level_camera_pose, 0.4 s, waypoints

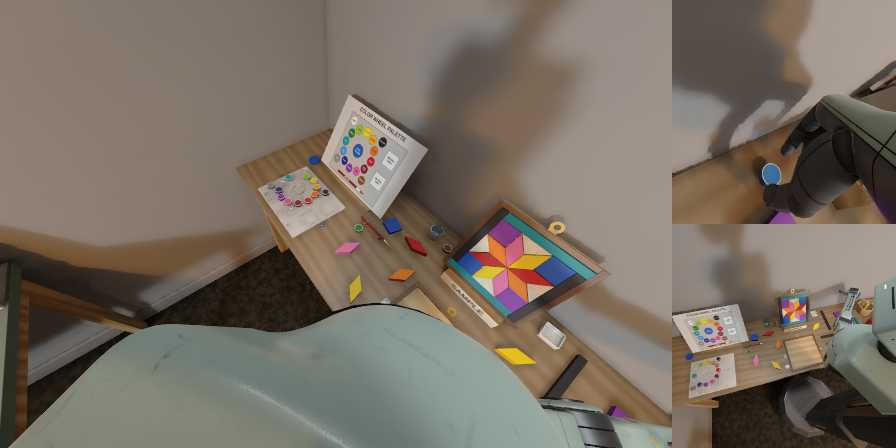R 822 728 -134, 0 100 0, 91 0 -42, 26, tips 20 25 148, 20 88 150, 8 52 89, -13 48 79. Base. Camera 765, 0 82 57, 100 0 0
R706682217500600500591500458026t500500500i500500500m500500500r500500500 B500500500

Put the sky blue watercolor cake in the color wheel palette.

R705687217500600500591500458017t500505500i501492500
